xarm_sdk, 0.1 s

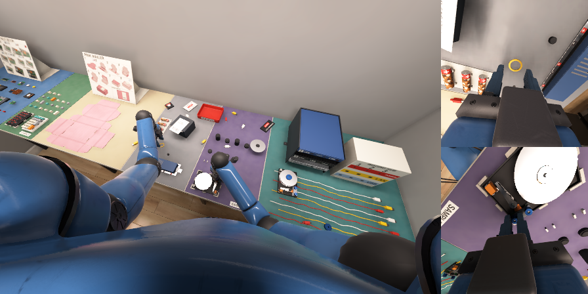R 377 51 35, 0 0 -100, 60 80 0, 14. L 565 470 39, 0 0 -100, -100 5 0, 46. Base. Camera 99 10 821, 52 7 -85, 14 -99 0
right.set_servo_cartesian([377.1, 51.0, 34.8, -179.9, 0.3, 143.4])
right.set_gripper_position(130)
left.set_servo_cartesian([564.6, 470.3, 38.5, 180.0, 0.2, -92.7])
left.set_gripper_position(412)
base.move(0.0, 0.0, 0.0)

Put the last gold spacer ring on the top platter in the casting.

right.set_servo_cartesian([376.3, 50.9, 34.5, -179.9, 0.3, 144.4])
right.set_gripper_position(71)
left.set_servo_cartesian([564.6, 470.1, 38.7, 180.0, 0.2, -92.7])
